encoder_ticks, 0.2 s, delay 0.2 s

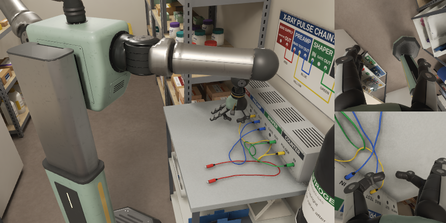R joints 85 77 -106 105 -63 -6 17, 452 -444 93, 11 6 -99, -16 99 4, 22, tips 0 -21 129, 23 99 132, 0 19 130, -23 103 129. L joints -12 123 19 134 -69 26 -123, 373 357 327, 0 0 -100, 0 -100 0, 126, tips 0 76 145, 23 -74 147, 0 -74 147, -23 -74 147. Torso joints 803. Camera -593 -688 819, 73 42 -54, 47 -88 -4
3012,2928,847,3238,1329,1981,2237,22,0,-21,129,23,99,132,0,19,130,-23,103,129,1915,3449,2260,3567,1260,2343,652,126,0,76,145,23,-74,147,0,-74,147,-23,-74,147,803

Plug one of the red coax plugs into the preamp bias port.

3005,3003,844,3314,1305,2009,1838,22,0,-21,129,23,103,128,0,19,131,-23,103,129,1915,3450,2260,3567,1260,2343,652,126,0,76,145,23,-74,147,0,-74,147,-23,-74,147,803
